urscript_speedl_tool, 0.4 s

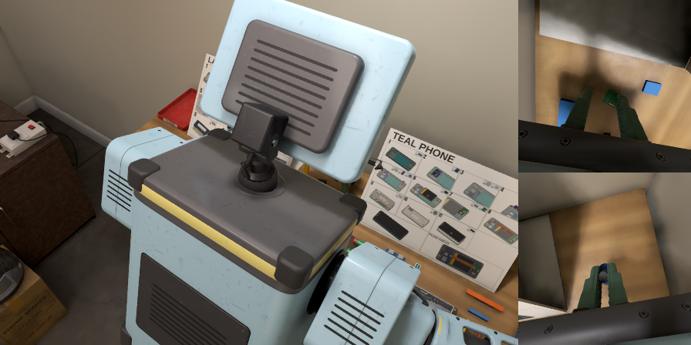R 719 1011 516, 26 90 35, 81 0 -59, 10. L 273 1050 877, 7 100 4, -59 8 -80, 36. Base. Camera 1075, -1 75 67, 100 1 0

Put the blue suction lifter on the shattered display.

speedl(in_tool([0.000, 0.000, 0.000, 0.00, 0.00, 0.00]), a=5) # right
rq_move(255) # right
speedl(in_tool([-0.005, 0.012, -0.017, -0.14, -0.14, 0.01]), a=5) # left
rq_move(172) # left
set_base([0.000, 0.000, 0.000])
